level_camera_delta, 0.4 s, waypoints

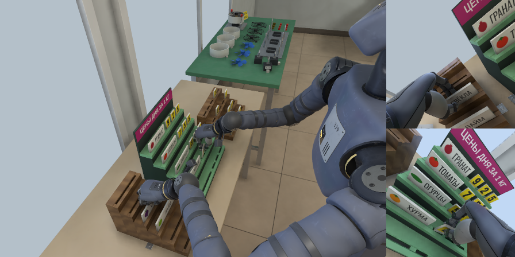R 7 803 824, -6 99 15, -92 -11 37, 1, tips 14 35 125, 24 49 125, 5 53 124, -10 43 56, -22 42 51. L -177 776 541, -22 97 9, 91 24 -35, 19, tips 15 -30 125, 23 -63 126, 7 -63 125, -10 -40 66, -22 -39 59. Base. Camera 1729, -3 64 76, 100 4 0

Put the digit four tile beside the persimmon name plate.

R497501500499521495499t506523491i498494497m500492496r500499500l500500500 L500500500499500501501t500500499i500500500m500500500r500500500l500500500 B500500500
